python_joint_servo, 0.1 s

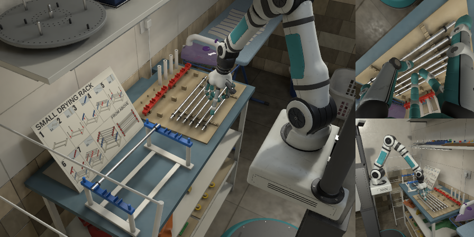R joints 30 23 123 12 27 -41, 473 -212 958, 15 2 -99, 99 2 15, 19, tips 0 -18 147, 109 -35 133, 11 14 146, -10 14 147, -113 -37 129. Torso joints 746. Base. Camera -2 918 1921, 38 -64 -67, -86 -51 0
arm.servo_j([0.527, 0.405, 2.147, 0.207, 0.475, -0.723])
arm.gripper.move(0.019)
arm.move_thumb(0.000, -0.018, 0.147)
arm.move_index(0.109, -0.035, 0.133)
arm.move_middle(0.011, 0.014, 0.146)
arm.move_ring(-0.010, 0.014, 0.147)
arm.move_little(-0.113, -0.037, 0.129)
torso.move(0.746)
base.move(0.000, 0.000, 0.000)

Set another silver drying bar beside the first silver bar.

arm.servo_j([0.593, 0.459, 2.127, 0.246, 0.432, -0.829])
arm.move_index(0.113, -0.037, 0.129)
arm.move_middle(0.010, 0.014, 0.146)
arm.move_ring(-0.010, 0.015, 0.147)
arm.move_little(-0.112, -0.037, 0.129)
base.move(0.000, 0.000, -0.001)
